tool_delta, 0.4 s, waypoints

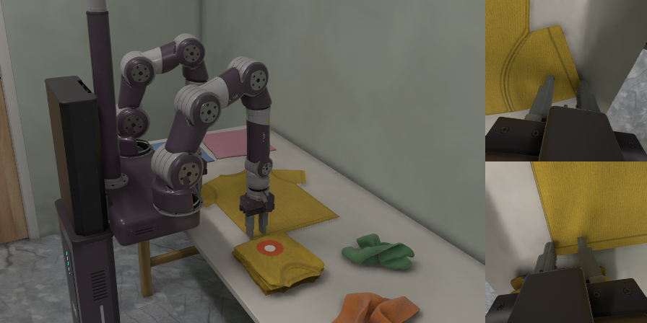R 65 843 1320, 1 100 0, 87 -1 50, 34. L -152 844 1549, -1 100 0, -87 -1 -49, 36. Base. Camera 1648, 1 42 91, 100 -3 0

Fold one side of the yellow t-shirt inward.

R500499508500500500500 L500500508500500500500 B500500500
